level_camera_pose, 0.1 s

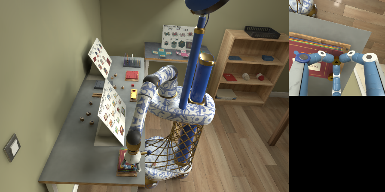R 0 1020 706, 0 100 1, -29 1 -96, 14, tips 0 -16 131, 13 7 132, -13 7 132. Base. Camera 1060, 4 59 81, 100 -7 0
R500755426500600501471501404014t500500500i500500500m500500500 B500500500

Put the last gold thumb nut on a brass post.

R500755426500600501446501416000t500506496i494495496m506494495
